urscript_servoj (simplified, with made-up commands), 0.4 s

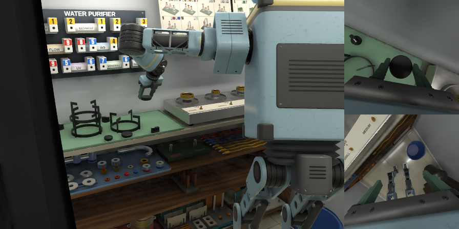R joints 111 30 -73 133 -79 103 -76, 310 -97 1053, 0 0 -100, 0 -100 0, 110. L joints 64 97 -65 115 -126 55 -104, 406 584 902, 38 32 -87, 64 -76 1, 60. Torso joints 448. Base. Camera -1009 421 1287, 95 2 -33, 2 -100 1
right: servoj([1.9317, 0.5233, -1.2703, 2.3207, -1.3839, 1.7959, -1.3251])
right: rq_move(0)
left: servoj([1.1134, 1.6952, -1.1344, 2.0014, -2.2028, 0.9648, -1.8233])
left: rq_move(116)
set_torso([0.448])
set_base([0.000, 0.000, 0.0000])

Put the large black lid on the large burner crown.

left: servoj([1.1412, 1.5545, -1.0385, 2.1408, -2.2429, 1.1544, -1.8311])
left: rq_move(134)
